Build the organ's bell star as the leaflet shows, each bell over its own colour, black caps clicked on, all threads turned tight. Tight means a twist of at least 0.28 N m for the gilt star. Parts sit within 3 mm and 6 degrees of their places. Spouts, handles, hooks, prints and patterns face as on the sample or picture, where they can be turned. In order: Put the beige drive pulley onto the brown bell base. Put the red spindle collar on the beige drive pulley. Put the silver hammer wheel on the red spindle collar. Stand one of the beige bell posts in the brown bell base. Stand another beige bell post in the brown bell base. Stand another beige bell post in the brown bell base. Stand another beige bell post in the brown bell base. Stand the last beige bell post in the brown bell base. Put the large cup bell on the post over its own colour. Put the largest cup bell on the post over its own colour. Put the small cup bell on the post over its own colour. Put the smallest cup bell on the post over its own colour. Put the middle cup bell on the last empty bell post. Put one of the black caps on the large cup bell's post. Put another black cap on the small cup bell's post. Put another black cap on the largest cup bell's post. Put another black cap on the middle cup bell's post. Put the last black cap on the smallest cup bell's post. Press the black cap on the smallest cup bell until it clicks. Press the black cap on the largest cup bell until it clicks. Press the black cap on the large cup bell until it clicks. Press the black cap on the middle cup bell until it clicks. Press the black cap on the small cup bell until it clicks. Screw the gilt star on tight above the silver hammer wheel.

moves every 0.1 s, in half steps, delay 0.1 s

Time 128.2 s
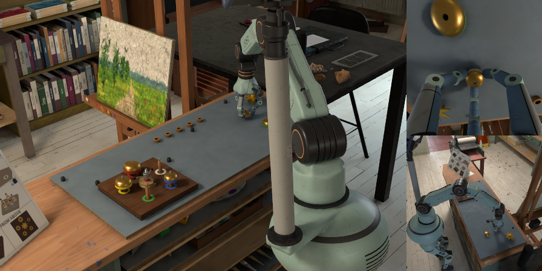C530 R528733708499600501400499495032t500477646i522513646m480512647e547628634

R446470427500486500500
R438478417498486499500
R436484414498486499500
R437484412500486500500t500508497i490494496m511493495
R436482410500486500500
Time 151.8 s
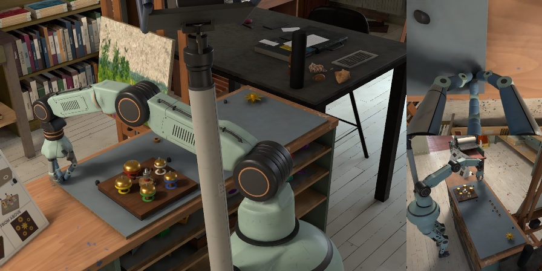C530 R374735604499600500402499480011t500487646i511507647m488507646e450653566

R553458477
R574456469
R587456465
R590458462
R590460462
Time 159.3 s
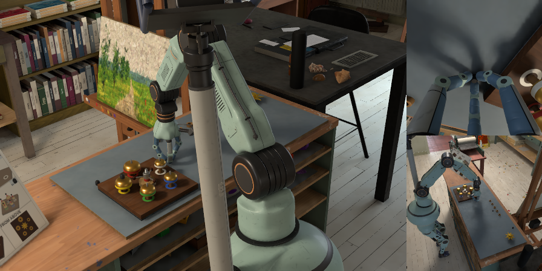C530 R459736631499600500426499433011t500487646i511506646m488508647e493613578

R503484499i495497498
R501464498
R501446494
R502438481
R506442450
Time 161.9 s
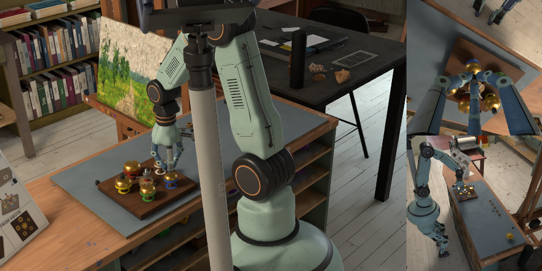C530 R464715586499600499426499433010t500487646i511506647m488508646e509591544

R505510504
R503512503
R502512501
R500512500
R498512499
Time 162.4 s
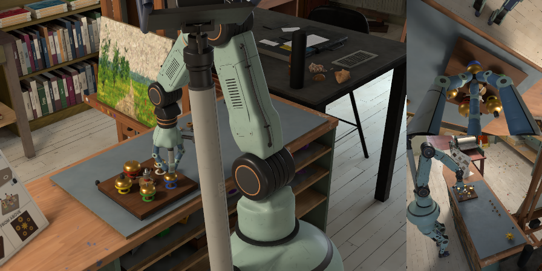C530 R464718587499600499425499433010t500487646i511506647m488508646e507592545

hold
hold
hold
Rt500502500i497499499m503498499
Rt500501500i499500500m501500500
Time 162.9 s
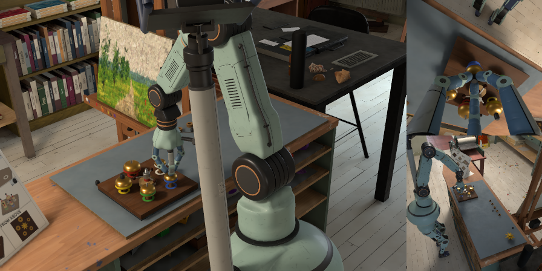C530 R464719587499600499426499433010t500487646i511506647m488508646e507592546

R500498500t500498500i502501500m498501500
Rt500496500i504502500m496502500
R500498500t500489499i511506499m491505499
R502494501t500485500i514508500m487507500
R502482505500502500500i511507500m490505500
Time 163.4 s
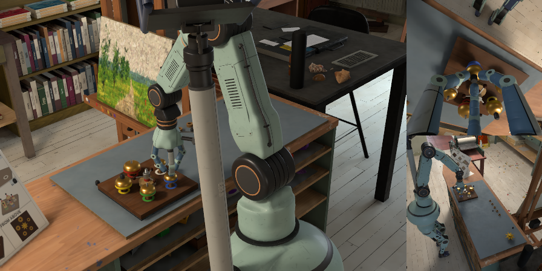C530 R464719587499600499426499433025t500479646i517510646m482511646e507592546

R502472516500504500500
R504470543500506500500
R509474571500506500500
R512488590501506498500
R513504597501506498500
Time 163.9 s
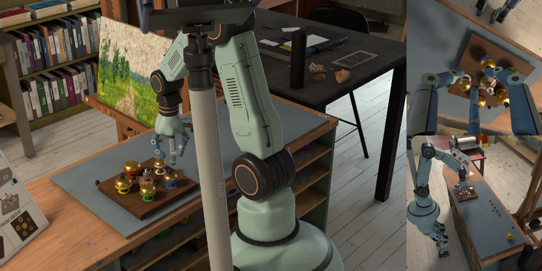C530 R466712598499600499423499436044t500470646i526515647m474515647e508592546

R514516599500508500500
R514520599502508501500
R514522599503506499500
R513522601503506499500
R513522601502508501500
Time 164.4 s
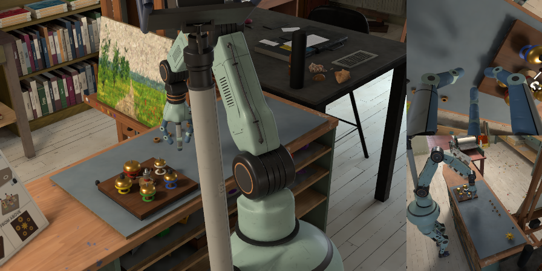C530 R470717625499600499419499441044t500470646i526515647m474515647e503600563

R513522601502508501500
R514522599502506501500
R514522599503506499500
R513522601503508499500
R512522599502508501500
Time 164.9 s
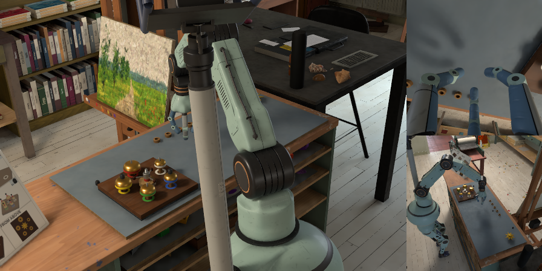C530 R473722652499600499415499447044t500470646i526515647m474515647e501613582

R513522601502508501500
R512520599502508501500
R512520585500506500500
R510518569500506500500
R506516546503506499500
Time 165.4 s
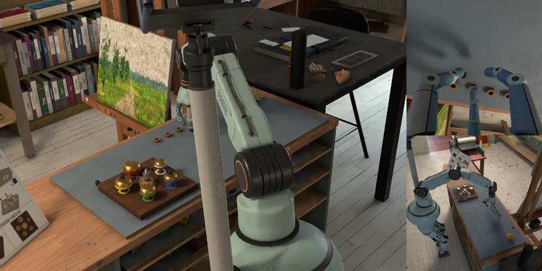C530 R477728677499600498412498453044t500470646i526515647m474515647e502633599

R504514526
R502508512502502501500
hold
hold
hold
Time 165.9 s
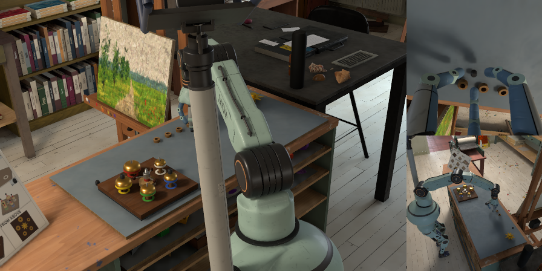C530 R478730682499600499411499455044t500470646i526515647m474515647e502641604

R497506503t500505500i496497500m504498500
R496514505
R498522506t500505500i496497500m504498500
R499526502t500505500i496498500m504498500
R500522500t500505500i496498500m504498500
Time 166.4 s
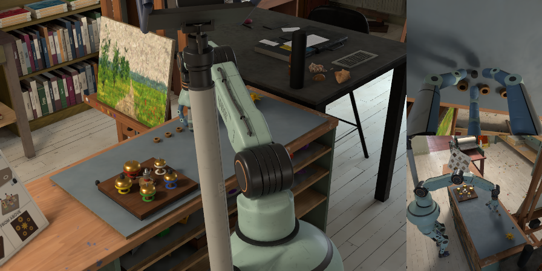C530 R477734683499600500411499455034t500476646i522512647m478513647e502643604

R500514500t500505500i496498500m504498500
Rt500505500i496498500m504497500
Rt500505500i496498500m504497500
Rt500505500i496498500m504497500
Rt500505500i496497500m504498500
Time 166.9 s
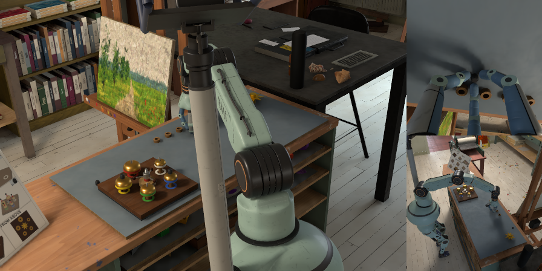C530 R477736683499600500411499455020t500484646i516510647m483509647e501644605

Rt500505500i496497500m505498500
Rt500505500i495497500m505498500
Rt500503500i495497500m505497500
Rt500501499i497499499m502499499
Rt500504497i493496496m506496496
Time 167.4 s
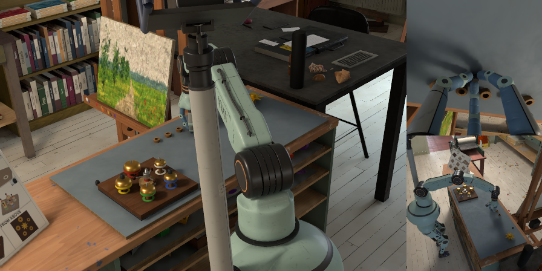C530 R477736683499600500411499455011t500488647i513507648m488507648e502644605

Rt500505497
R500500500
R499484497m505498497
R497468492
R483460469
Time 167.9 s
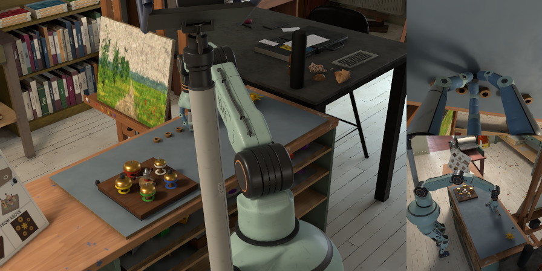C530 R477734683499600500411499455010t500488646i513507647m488506646e502643605

R466462442
R453466421
R449472411
R447474406
R447474406
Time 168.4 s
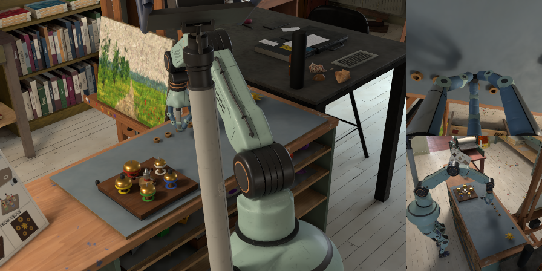C530 R466725665499600500411499455010t500489646i513507647m488507646e498627593

R445474405
R447474406
R447474406
R445474405
R444476407
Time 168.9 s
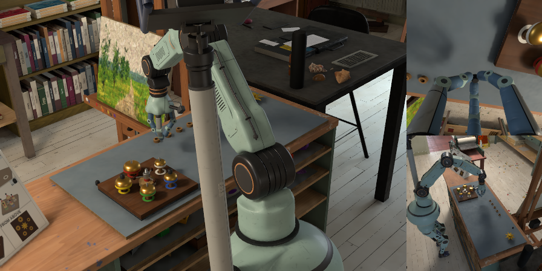C530 R452718639499600500411499455010t500489646i513507647m488507646e493613577

R446476407
R448478408
R448482408
R453494417
R459506428
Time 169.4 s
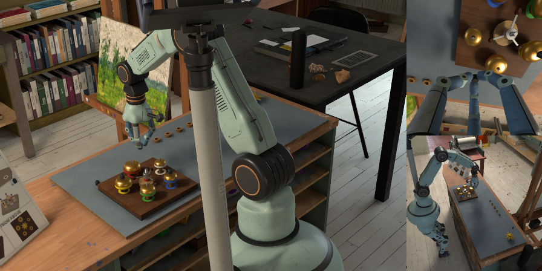C530 R437712614499600500411499455010t500489646i513507647m488507646e491605563

R472514453i494495496m505498498
R486514477
R495510491
R498506495
hold
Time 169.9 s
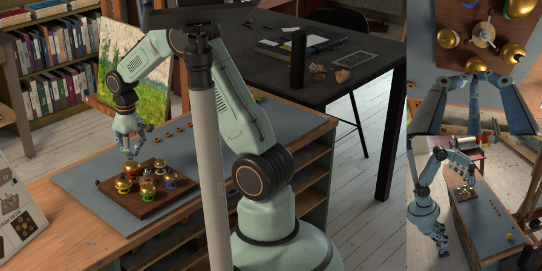C530 R432715604499600499411499455010t500489646i513506646m488507646e488604559

hold
hold
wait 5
Ri494497497m505497498
hold
hold
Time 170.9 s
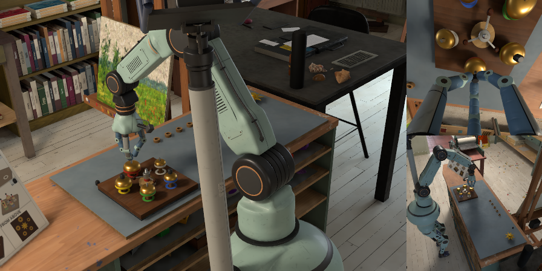C530 R432716604499600499411499455010t500489646i513507646m488507646e488604559

R501504498
R500508496
R500512496
R501514498
R500514500
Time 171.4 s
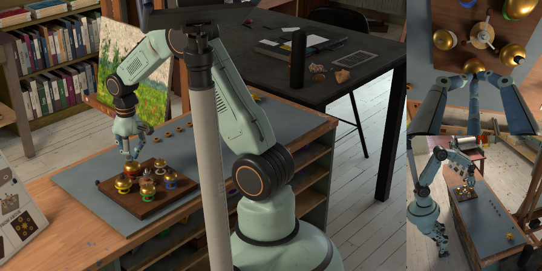C530 R432717603499600499411499455010t500489646i512507646m488507647e488604559

R500512500
R500506500
R500502500502500501500
hold
hold
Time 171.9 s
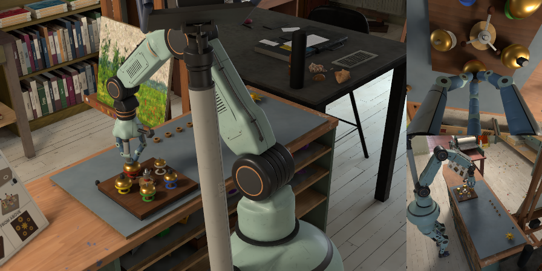C530 R432719604499600500411499455010t500489646i512507646m488506646e487605559

R500500500t500503499i496497498m504498498
R500498500t500501499i499499499m501499499
Rt500499500i501501500m499501500
Rt500497500i503502500m497502500
R500498500t500495500i504502500m496503500
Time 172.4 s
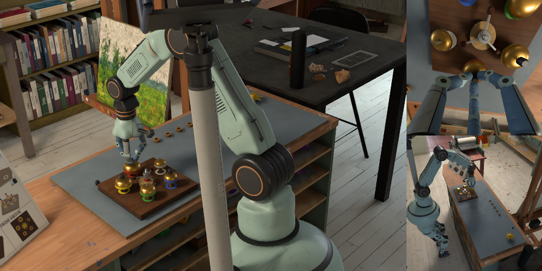C530 R432719604499600500411499455013t500487646i514508647m487507647e487605559

R498492499t500493500i504503500m495503500
R494480499t500495500i502501500m497502500
R484470497500502500500m499501500
R454470491500504500500
R426476486500504500500
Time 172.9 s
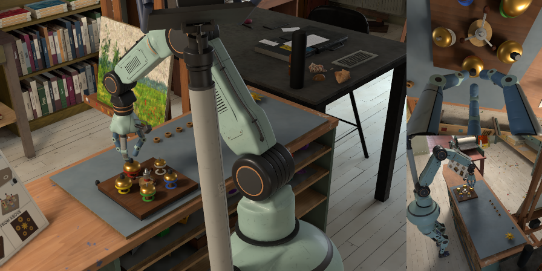C530 R430714603499600500410499456024t500480646i517510647m483510646e488604558

R414498483500504500500
R416520484500504500500
R422538484500506500500
R430546485
R456554490499504502500
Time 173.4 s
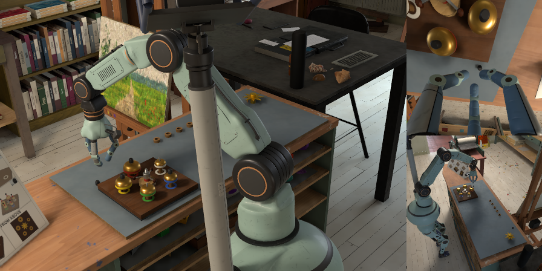C530 R408718599500600500408500460024t500480646i517510647m483510647e475613559

R482560497499504502500
R496550500501504503500
R500534500
R501518498
hold
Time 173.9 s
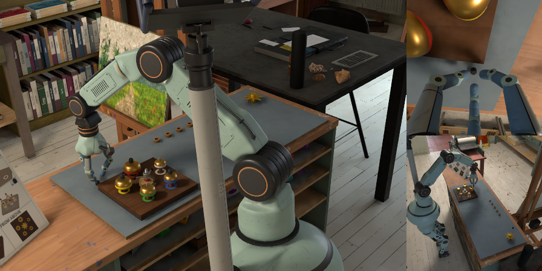C530 R403730598499600500407499463024t500480646i517510647m483510647e468620561

hold
hold
R504504502
R504512500
R504522500
R502528501
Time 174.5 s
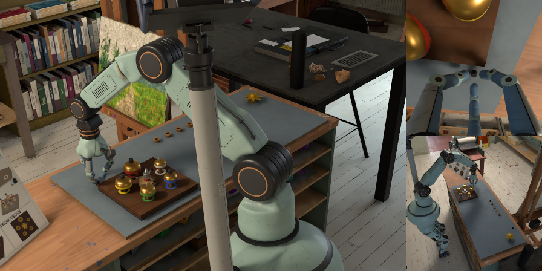C530 R404732598499600500407499463024t500480646i517510647m483510647e468621562

R499522502
R500514500
hold
hold
hold
Rt500505500i496498500m504498500
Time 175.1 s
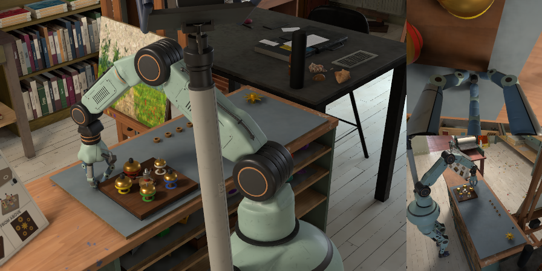C530 R404736598499600500407499463024t500480646i517510646m483510647e466623563

hold
Rt500505500i496498500m504497500
Rt500505500i496498500m504497500
Rt500505500i496498500m504497500
Rt500503500i495497500m502499500
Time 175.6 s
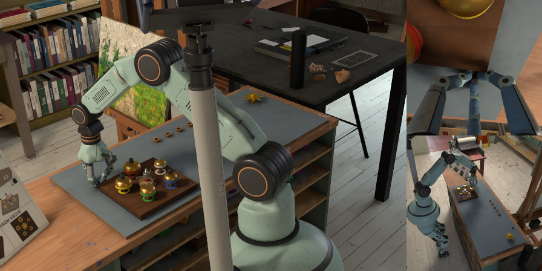C530 R404736598499600500407499463013t500487647i513508647m487507647e466623562

Rt500501499i498499499m502499499
Rt500504497i494497496m507496496
Rt500505497
Ri495497497
hold
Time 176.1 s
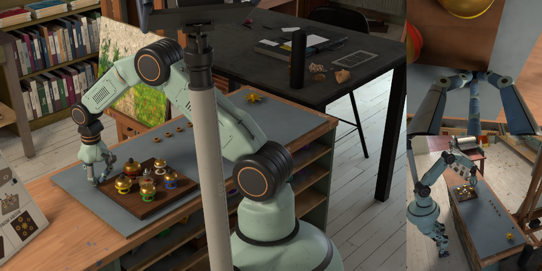C530 R404736598499600500407499463010t500488646i512507646m488507647e466623563

hold
R500486500
R501468498
R509454493
R523446486
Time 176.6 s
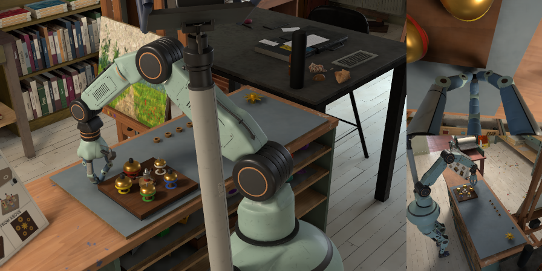C530 R405732597499600500407499463010t500488646i512507646m488507647e468621562

R544440473
R561438463
R571438456
R572442454
R572458454
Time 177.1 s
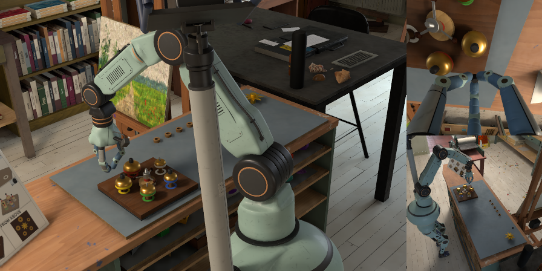C530 R419716589498600501407499463010t500488646i512507646m488507647e481606554

R573474455
R579492451
R583506448
R576512454
R562514461m505495497
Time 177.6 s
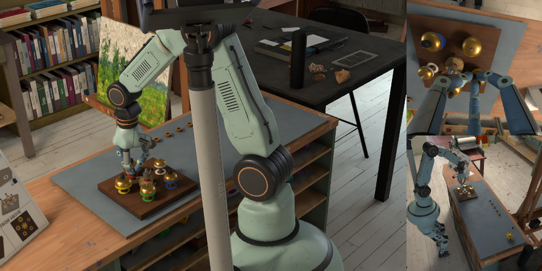C530 R440712576498600501407499463010t500488646i512507646m488507647e498594544

R539514475
R521514487
R508510497
R503506497
R501502498498500499500
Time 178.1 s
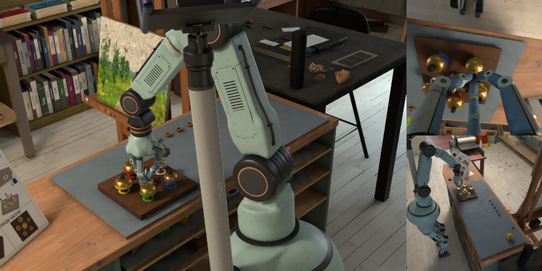C530 R448715571499600500407499463010t500488646i512507646m488506647e503592541

R500500500
hold
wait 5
Rm506497497
hold
hold
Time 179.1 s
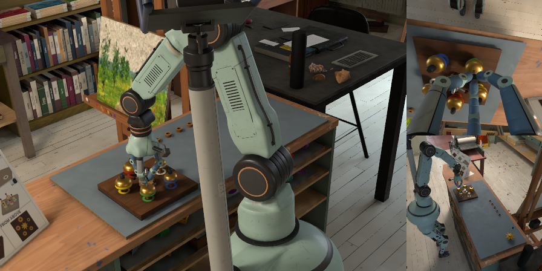C530 R448715571499600500407499463010t500488646i512507646m488506647e503592541

R503504499
R505508498
R503512499
R500512500
R500512500
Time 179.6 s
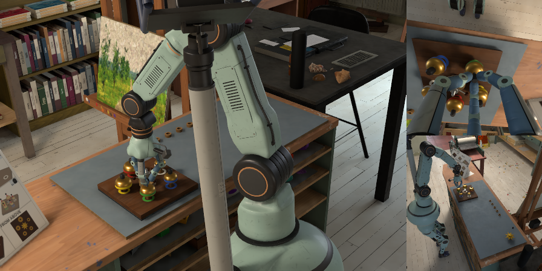C530 R448717571499600500407499463010t500488646i512507646m488507647e502592542

R500512500
hold
hold
R500500500
hold
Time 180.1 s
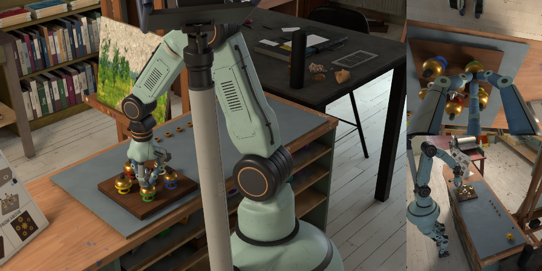C530 R448719571499600500407499463010t500488646i512507646m488507647e501593542

Rt500503499i496498499m505497498
Rt500501499i499499499m502499499
R500498500t500499500i501500500m499501500
Rt500497500i503502500m497502500
Rt500495500i504503500m495502500
R500498500t500486500i511507500m489506500
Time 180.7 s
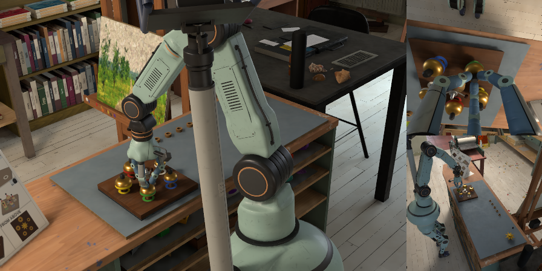C530 R448719571499600500407499463014t500486646i513507647m487508647e501593542

R499492502t500488500i509505500
R501482507
R506472516m497502500
R518468545i501501500
R529472575
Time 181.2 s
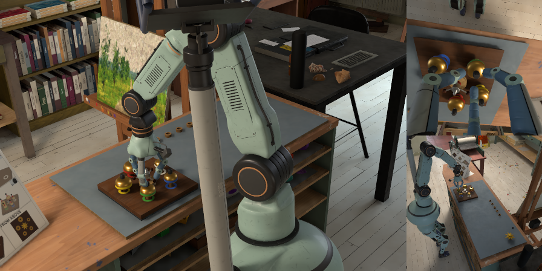C530 R449715572499600500407499463038t500473646i523513647m476513647e503592541

R534488595
R537502603
R536510604
R536512604
R539514603
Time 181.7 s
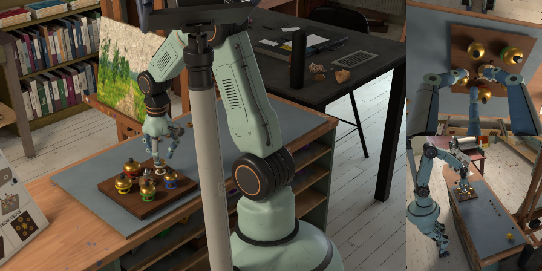C530 R457713597499600499407498463039t500473646i524514647m476514647e504594549

R539516603
R536516604
R536516604
R536516604
R537516603
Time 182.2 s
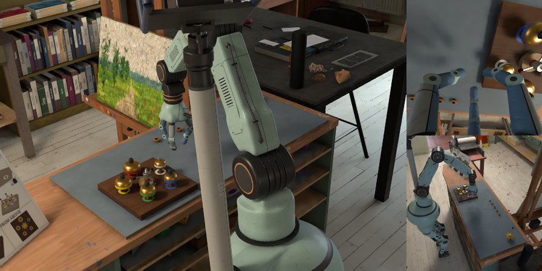C530 R467716625499600499407498463039t500473646i524514647m476514647e502601565

R539514603
R538514601
R533516592
R526516576
R517516551
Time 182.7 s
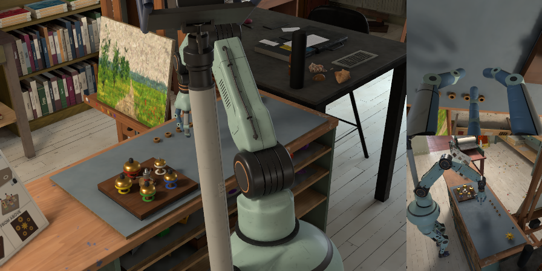C530 R477720652499600499407498462039t500473646i524514647m476514647e503612582

R510516528
R504510510
hold
R500500500
hold
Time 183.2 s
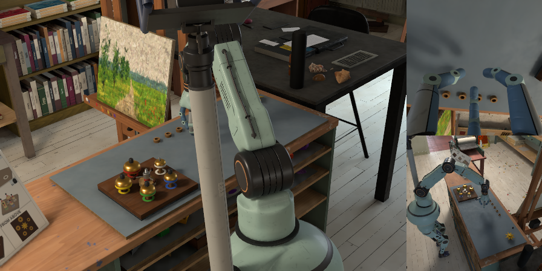C530 R480723659499600500407499462039t500473646i524514647m476514647e504617588

hold
B500498500
B500495500
R502500501500502500500 B500492500
B500488500
B500485500
